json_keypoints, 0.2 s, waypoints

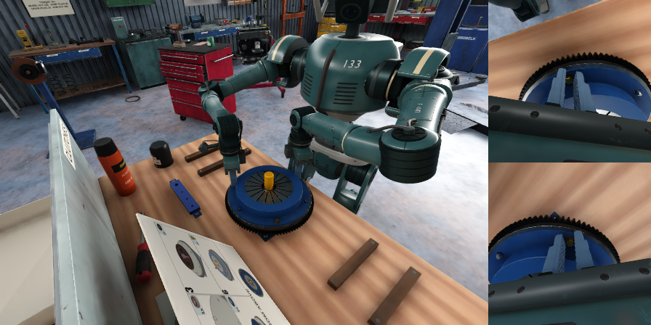R 438 -114 87, -1 0 -100, -59 -80 0, 16. L 262 15 87, 1 0 -100, 59 81 1, 13. Base. Camera 777 347 593, -52 -61 -60, -74 68 -5
{"right": {"points": [438.9, -113.9, 206.7, 448.6, -99.5, 86.7, 427.4, -128.2, 86.8]}, "left": {"points": [260.3, 15.1, 207.2, 271.4, 28.7, 87.3, 251.9, 2.0, 87.0]}, "base": [0.0, 0.0, 0.000]}

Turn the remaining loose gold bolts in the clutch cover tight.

{"right": {"points": [438.0, -114.8, 206.7, 445.0, -108.2, 86.7, 429.5, -120.8, 86.8]}, "left": {"points": [259.5, 12.7, 207.2, 269.3, 33.9, 87.3, 252.1, -7.3, 87.0]}}
